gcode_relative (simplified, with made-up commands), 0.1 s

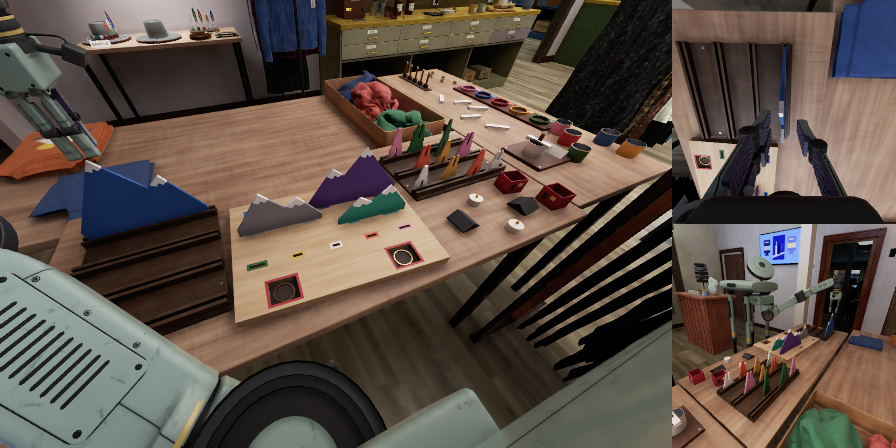R 778 228 1090, 0 1 -100, 100 1 0, 33. Base. Camera 229 -31 1308, 63 -27 -73, -39 -92 0

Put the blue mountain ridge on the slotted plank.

G91 G1 X0.4 Y0.9 Z-9.0
